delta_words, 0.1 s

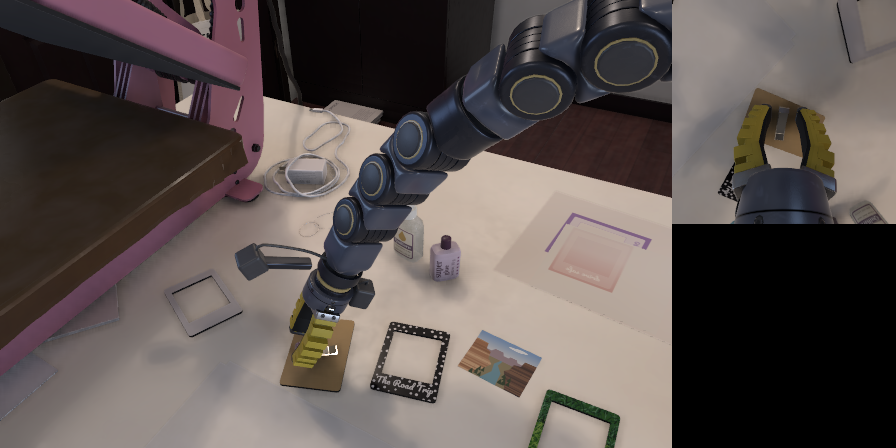R -72 504 423, -44 90 -5, -12 0 99, 30. Camera 536, -4 63 78, 100 7 0

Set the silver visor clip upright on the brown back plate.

R right 8 up 25 away 2 cw 1 close 2
